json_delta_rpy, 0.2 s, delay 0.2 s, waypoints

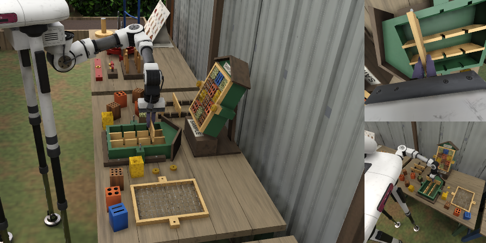R 493 -374 882, -2 2 -100, -94 34 2, 7. Base. Camera -198 -1605 1730, 49 71 -51, 84 -54 6

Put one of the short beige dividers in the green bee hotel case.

{"arm": {"position": {"x": -0.9, "y": -0.1, "z": -13.6}, "rotation": {"roll": 2.6, "pitch": 2.4, "yaw": 0.1}, "grip": 0.00}, "base": {"forward": -0.4, "left": -0.2, "turn_left": 0.0}}
